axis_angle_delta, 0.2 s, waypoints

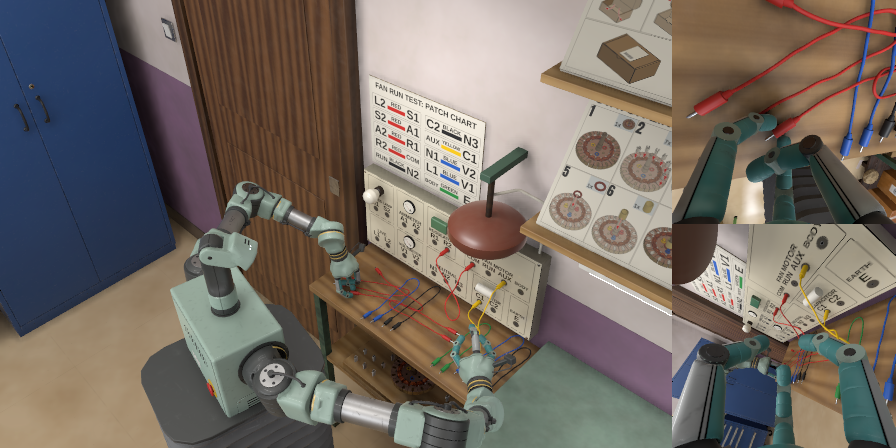R 579 -234 210, 55 84 0, 0 0 -100, 39, tips 0 -28 146, 24 14 146, -24 14 147. L 511 256 17, 18 -19 -97, 66 -70 26, 28, tips 0 -29 103, 16 -9 146, -16 -9 146. Base. Camera -242 -1092 1551, 36 69 -63, 85 -51 -7

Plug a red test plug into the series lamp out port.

right position: 0.1 0.0 0.0; rotation: 0.95 -0.30 -0.11 0.5; gripper: 4.0; thumb: 0.0 0.0 0.0; index: 0.0 0.0 0.0; middle: 0.0 -0.1 -0.1
left position: 0.0 0.0 -0.3; rotation: -0.22 0.19 -0.96 0.3; gripper: 3.1; thumb: 0.0 0.0 0.0; index: 0.2 -0.2 0.2; middle: -0.2 0.0 0.1
base: 0.0 0.0 0.0
